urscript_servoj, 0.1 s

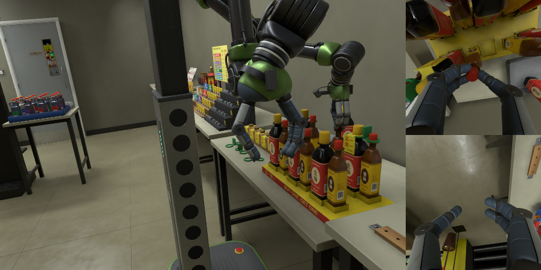R joints 97 4 114 -41 -104 -99, -40 -641 359, -3 -21 -98, 99 -17 1, 42, tips 0 -30 145, 12 29 147, -12 29 146. L joints -60 45 33 -29 -102 -51, 409 -265 246, -2 -5 -100, 36 93 -5, 9, tips 0 14 144, 12 -11 146, -12 -13 146. Torso joints 836. Base. Camera -257 -1060 536, 22 93 -29, 96 -26 -10
servoj([1.6919, 0.0769, 1.9980, -0.7225, -1.8205, -1.7244]) # right
rq_move(171) # right
set_thumb([0.000, -0.030, 0.145]) # right
set_index([0.012, 0.029, 0.147]) # right
set_middle([-0.012, 0.029, 0.146]) # right
servoj([-1.0539, 0.7875, 0.5788, -0.4981, -1.7833, -0.8825]) # left
rq_move(236) # left
set_thumb([0.000, 0.014, 0.144]) # left
set_index([0.012, -0.011, 0.146]) # left
set_middle([-0.012, -0.013, 0.146]) # left
set_torso([0.836])
set_base([0.000, 0.000, 0.0000])

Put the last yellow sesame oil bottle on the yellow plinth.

rq_move(170) # right
set_thumb([0.000, -0.029, 0.145]) # right
servoj([-1.0536, 0.7844, 0.5933, -0.4988, -1.7929, -0.8881]) # left
rq_move(255) # left
set_thumb([0.000, 0.013, 0.144]) # left
set_index([0.012, -0.010, 0.146]) # left
set_middle([-0.012, -0.012, 0.146]) # left
